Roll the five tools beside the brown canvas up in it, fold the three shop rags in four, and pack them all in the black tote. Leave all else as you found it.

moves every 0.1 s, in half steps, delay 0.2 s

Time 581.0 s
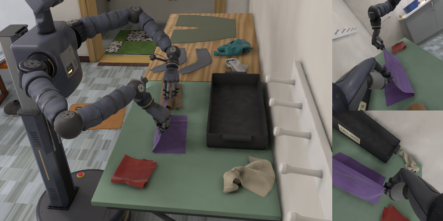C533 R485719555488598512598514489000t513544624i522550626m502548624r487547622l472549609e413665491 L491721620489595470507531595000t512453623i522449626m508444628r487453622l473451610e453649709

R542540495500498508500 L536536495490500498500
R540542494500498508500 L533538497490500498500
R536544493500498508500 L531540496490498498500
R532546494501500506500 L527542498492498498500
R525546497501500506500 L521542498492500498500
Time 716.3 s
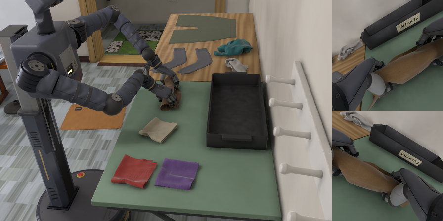C533 R487748651506598520599496489022t516535621i521573625m504573624r488577622l472576609e434695567 L491748686501598480401503511028t516468622i521425625m504426624r488423622l473423609e417656742

Rr500494500 Lt500495499i500507499m500503500r500505500l499505500
Rt499495501i500498500l500498500 Lt500492498i500508499m500503500r500504500
Rt499494502m500498501r500499500l500501500 Lt500488497i500510499m500504500r500504500
Rt500504500i500497500m500499500r500497500l500499500 Lt502476491i500516497m500507498l500503500
Rt501516495i500491498m500496499 L497512504t503471488i499519495m500509497r500503500l500503500
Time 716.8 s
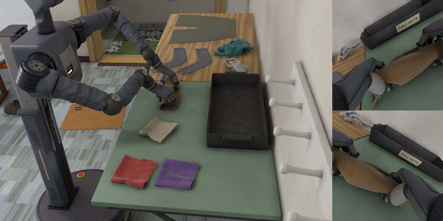C533 R488747650506598520599496489026t516530623i521570625m504570625r488569622l472569609e434695567 L492748686501598479401503512027t516470623i521427625m504430625r488430622l473428609e417656742

Rt502524492i499487497m500494499r500496500l500498500 Lt502473489m500508498r500503500l500504500
Rt502523491i499486496m500494498l500498500 Lt503471488i499520495m500507498
Rt503525489i499483495m500493498r500496500l500498500 L497512504t503468486i500522494m500508498r500503500
Rt502520492i500485496m500494498l500498500 Lt504467485i500523494m501508497
R498512500t501516494i500487497m500495499r500496499 Lt503470487i499522495m501508498r500503500
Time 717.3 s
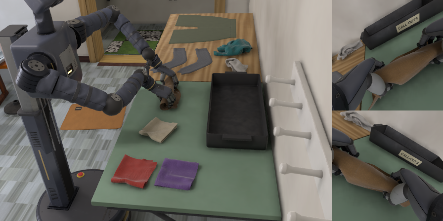C533 R487747651506598520599497489015t516538621i521568625m504567624r488568622l472568609e434695567 L492747686501598479401503512023t516468623i521427625m504433624r488432622l473429610e417656742

Rt501510497i500490498m500496499r500496499l500498500 L495514503t503470486i499522494m501509497l500503499
R500514500t500506499i499492499m500497500 Li499523494
Rt500501500i499495499m500498500r500498499l500498500 L497514504t503469485m500510497r500503499
Rt500498501i500497500m500499500
L497512504
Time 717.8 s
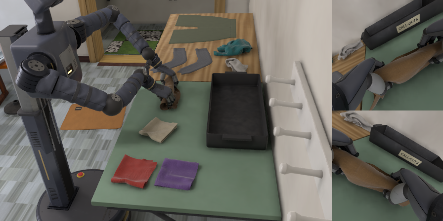C533 R487747650506598521599497489013t516538622i521567625m504566625r487566622l472565609e434695566 L491747686501598479401503511020t516465623i521428625m504433625r488433622l473432609e417655742

Rt500501500i500496500l500499500 Li499524494r500504499
Li499524493
R498514502
Rt500503499 Lt504468484i500524493m501510496
hold
